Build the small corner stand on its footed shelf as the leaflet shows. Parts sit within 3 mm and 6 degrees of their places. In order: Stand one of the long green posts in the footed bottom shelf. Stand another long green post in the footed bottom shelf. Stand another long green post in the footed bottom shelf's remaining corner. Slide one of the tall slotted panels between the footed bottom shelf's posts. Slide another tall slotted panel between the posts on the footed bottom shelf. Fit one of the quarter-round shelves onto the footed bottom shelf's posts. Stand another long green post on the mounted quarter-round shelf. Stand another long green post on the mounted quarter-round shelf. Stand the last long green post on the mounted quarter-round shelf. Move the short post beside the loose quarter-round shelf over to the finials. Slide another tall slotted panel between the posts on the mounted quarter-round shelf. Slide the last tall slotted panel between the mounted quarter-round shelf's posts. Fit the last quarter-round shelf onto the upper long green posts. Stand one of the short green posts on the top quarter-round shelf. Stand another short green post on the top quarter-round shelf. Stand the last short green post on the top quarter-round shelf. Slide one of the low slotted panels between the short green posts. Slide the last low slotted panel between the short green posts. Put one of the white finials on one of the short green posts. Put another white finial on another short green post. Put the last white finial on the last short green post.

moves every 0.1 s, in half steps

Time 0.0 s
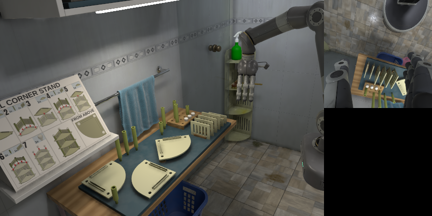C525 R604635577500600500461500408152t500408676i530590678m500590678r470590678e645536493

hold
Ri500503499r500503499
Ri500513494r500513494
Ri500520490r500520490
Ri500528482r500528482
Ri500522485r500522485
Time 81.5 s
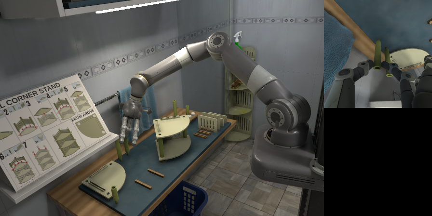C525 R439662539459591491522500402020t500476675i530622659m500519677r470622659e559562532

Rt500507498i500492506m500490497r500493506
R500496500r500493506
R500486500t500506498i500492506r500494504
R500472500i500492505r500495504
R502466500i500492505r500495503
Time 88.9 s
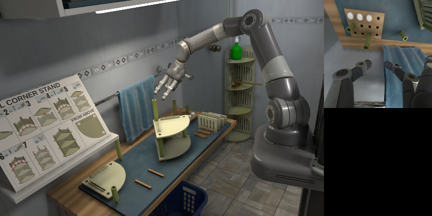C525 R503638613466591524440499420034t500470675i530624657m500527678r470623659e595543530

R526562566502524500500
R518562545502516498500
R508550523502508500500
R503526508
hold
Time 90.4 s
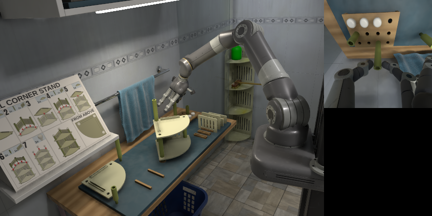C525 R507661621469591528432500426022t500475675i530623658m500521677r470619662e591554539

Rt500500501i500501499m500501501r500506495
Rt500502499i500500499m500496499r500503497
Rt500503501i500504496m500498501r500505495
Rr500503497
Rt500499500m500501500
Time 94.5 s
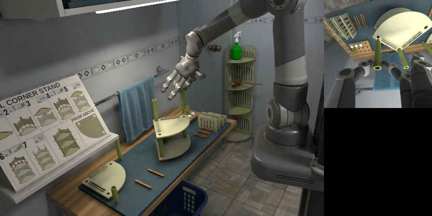C525 R517617561473590533420499439017t500477676i530602674m500518677r470594676e599516472

R500516502
R500522502
R500524500
R500526500
R500524500
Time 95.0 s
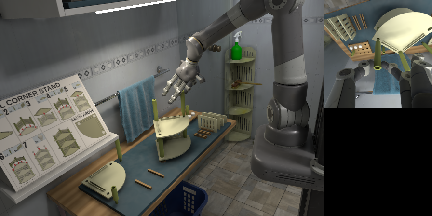C525 R517622561473590533420499439017t500477676i530602674m500518677r470594676e599516476

R500520500
R500518500
R500514500
R500508502
R502502500
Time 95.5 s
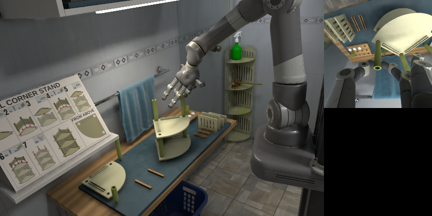C525 R517627561473590533421499439017t500477676i530602674m500518677r470594676e599517479

hold
hold
hold
R500508500
R500516500t500504499i500505497m500495499
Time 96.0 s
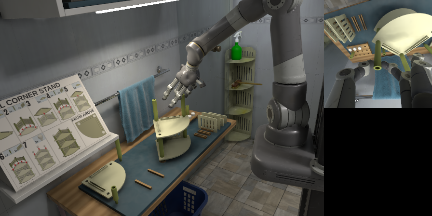C525 R517628561473590533420499439017t500477676i530602674m500518677r470594676e599517479

R500514500t500501500i500502499m500498500
R500506500t500499500i500501500m500501500
Rt500498500i500499500m500502500
Rt500496500m500503500
Rt500495500m500504500
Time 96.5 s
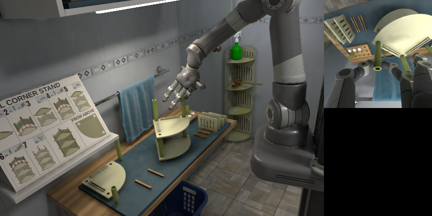C525 R517630561473590533420499439021t500476676i530601674m500520678r470594676e599517480

Rt500495500i500512493m500506500r500514493
Ri500516489m500506500r500517491
Ri500517487r500517490
R500490500i500510492r500516489
R500468500t500499500r500514490
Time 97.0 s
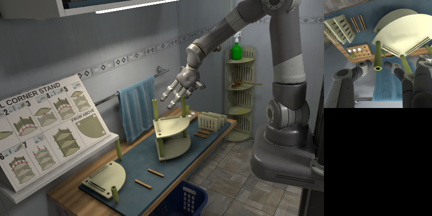C525 R517629561473590533420499439033t500471676i530615665m500527678r470614666e599517480

R500446500500498500500i500505496r500511492
R500428500500496500500i500505496
R494418499500490500500i500505496
R486414495500478500500r500501498
R473420490500470500500i500504496
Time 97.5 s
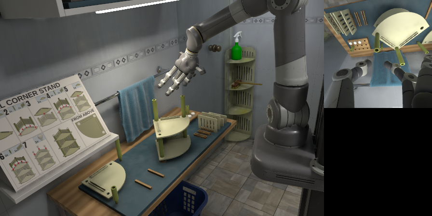C525 R516612561471590532425499434034t500470676i530622660m500527678r470623659e599516469

R454442484498466500500r500503497
R440472477498466498500
R432502476500464498500i500505496
R429520474500464500500e497508560
R433532474500466502500i500503497r500505496e498512568
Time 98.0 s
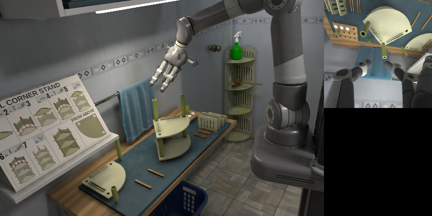C525 R499603554463591519453499412034t500470676i530624657m500527678r470622660e598517479

R438538475500466502500
R438540475500464502500r500503497
R436540476500464502500
R438542477500466500500r500499500
R438542475500466500500
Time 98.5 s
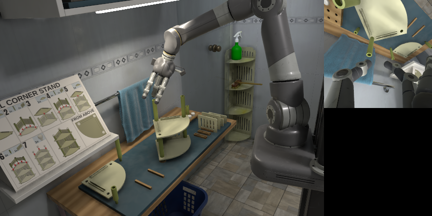C525 R482614547459591506484499401034t500470676i530625657m500527678r470625657e594523499

R438540475500464502500
R438540475500464502500r500501500
R438542477500466502500r500500501
R436542478500466502500r500500501
R438540475500466502500
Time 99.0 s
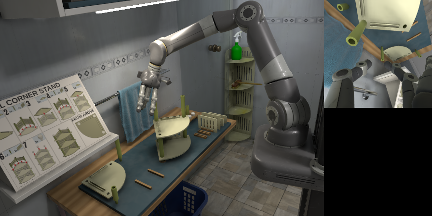C525 R466625541458591493515499401034t500470676i530625657m500527678r470625656e583535517

R438540475500466502500
R438540475500466500500
R436542476502466500500
R436542476502466502500
R435544474500466502500
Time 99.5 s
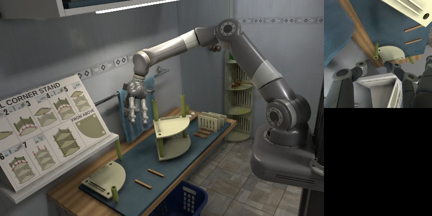C525 R447637533464591479550500413034t500470676i530625657m500527678r470623658e566551527

R433550474500468502500
R434554476500472502500
R446550479500482500500
R465540485500492500500
R485520493
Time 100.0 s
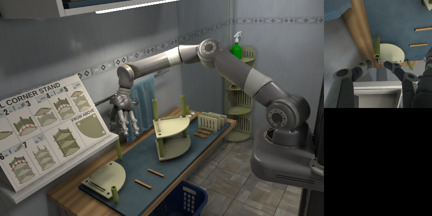C525 R432651527470591471568499426034t500470676i530625657m500527678r470623658e548569528

hold
hold
R500498500
hold
hold
R500498502
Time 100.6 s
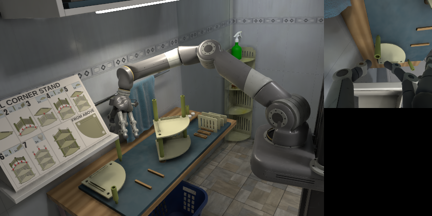C525 R431651527469591471567500426034t500470676i530625657m500527678r470623658e548569528

hold
hold
hold
R500516500
R498532500t500504500m500497500
R498538500t500502499i500499501r500501499
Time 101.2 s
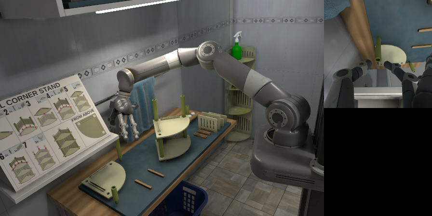C525 R431655527469591471567499426031t500472676i530625657m500526678r470623658e547571529

R500532500t500505498i500494505m500493498r500498501
R502526500t500501500i500500501m500500501r500501498
R500524500t500502500i500499501m500497499r500502498
R500516500t500501501i500503497m500501501r500505495
Ri500501499m500497499
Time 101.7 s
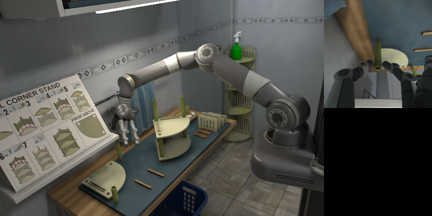C525 R431662527469591471567499426025t500474675i530623658m500523677r470620661e547574530

Rt500503499i500497503m500493498r500502498
Rt500501500i500501499m500499500r500505495
Rt500503499i500498502m500496499r500504497
Rt500503501i500501498m500499502r500506494
hold
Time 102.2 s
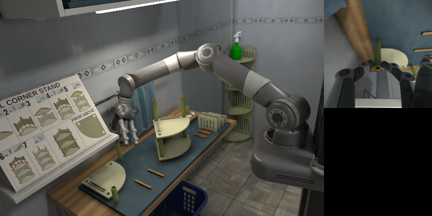C525 R431661527469591471567500426019t500477675i530620661m500519677r470622659e547574530

Rt500499501m500502501r500503497
Rt500501499i500503497m500496498r500499501
Rt500504498i500499500m500492496r500495504
Rt500508497i500496503m500488496r500493506
R500498500t500508498i500494504m500490497r500492506
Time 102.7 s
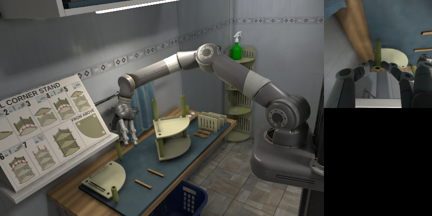C525 R431661527469591471567500426016t500478675i530614666m500517677r470620661e547574530

R500486500i500496503r500492506
R500472500i500498501r500492506
R500464500r500492505
R500466500i500501499r500492505
R500478500r500492505
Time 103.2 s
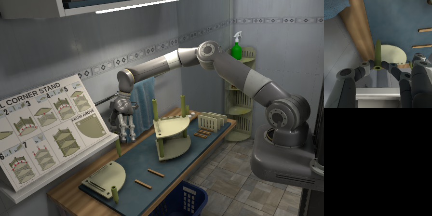C525 R431654527469591471567500426016t500479675i530604673m500518677r470607670e547571529

Rr500492505
Ri500504497r500492504
Rr500493504
Rr500494503
hold
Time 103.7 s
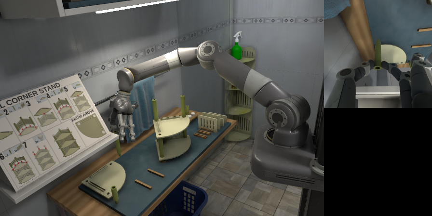C525 R431654527469591471567500426016t500479675i530602674m500518677r470596676e547570528

hold
R500502500
hold
hold
hold
R518478496500502502500
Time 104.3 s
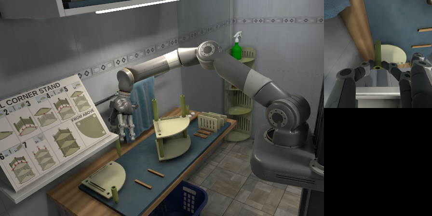C525 R432654527469591471567500426016t500479675i530602674m500518677r470595676e547570528

R536456495500506500500t500506498m500491497
R556442495500512500500t500505498m500492497
R567442490500516500500
R575442489500518500500
R577442489500518498500m500493498
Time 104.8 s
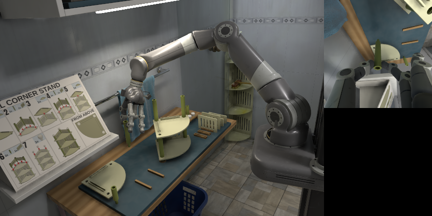C525 R446640525465590476558501418016t500478675i530602674m500518677r470595676e565552527

R577446489498520498500
R577446489498520498500
R580446491498518498500
R577446489498518498500
R579446489498518498500
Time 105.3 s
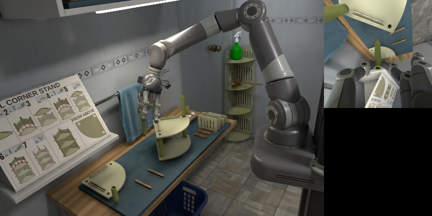C525 R470624522461590483539500408016t500479675i530602674m500518678r470595676e587532515

R579450489498518500500
R573458489498514500500
R562470492498508498500e547470444
R538488497500504498500e527486469
R516500499e509496493
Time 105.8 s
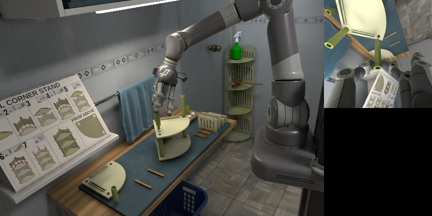C525 R486616520459590488529500404016t500479675i530602674m500518678r470595676e602522497

Re500500502
R500498500498498498500
R500498500
hold
hold
hold
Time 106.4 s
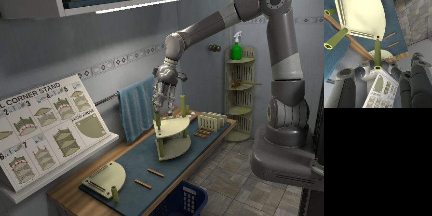C525 R486617520460590486530499405016t500479675i530602674m500518678r470595676e602522498

hold
hold
R500506496
R501514494
R502522496
R500526500
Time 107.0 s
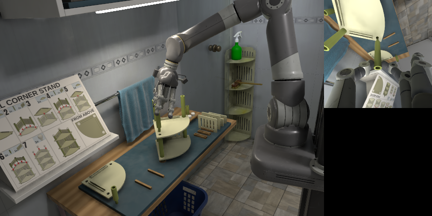C525 R486619519460591486530499405016t500479675i530602674m500518678r470595676e601522499

R498526502
R500522500
R500520500
R500518500
R500512500
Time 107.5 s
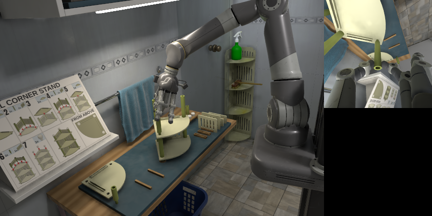C525 R486626520460590486530499405016t500479675i530602674m500518678r470595676e600524503

R500506500
R502504500
hold
hold
R500498500
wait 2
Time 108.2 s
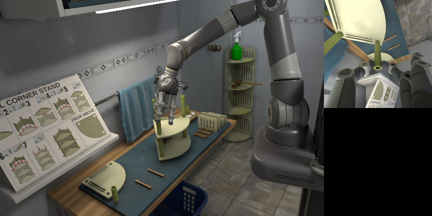C525 R486627520460590486530499405016t500479675i530602674m500518678r470595676e600524503

R500508500
R500516500t500503499i500505497m500494498
R500514500t500501500i500502499m500498500
R500506500t500499500i500501500m500501500
Rt500498500i500499500m500502500
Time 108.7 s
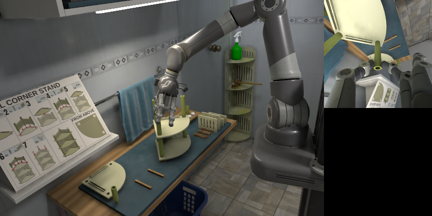C525 R486629520460590486530499405017t500478675i530603674m500519678r470595676e600525504

Rt500496500m500503500
Rt500495500m500504500
Rt500494500i500510494m500507500r500514492
Ri500516489r500517491
Rr500517490
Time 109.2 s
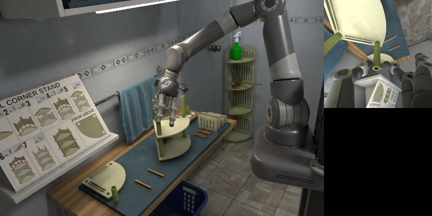C525 R486629520460590486530499405029t500472676i530606671m500524678r470601673e600525504

R500498500i500510492r500516489
R500480500i500510492r500512490
R500456498r500510492
R491446485i500505495
R475450464i500502498r500503497
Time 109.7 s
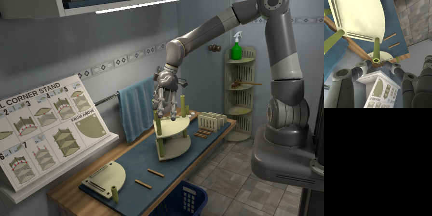C525 R485621518459590486530499405033t500471675i530623658m500527678r470624658e601523500

R459482443
R447520426500500500500r500501499
R445544423r500505496
R445552425r500505496
R447556424r500502498
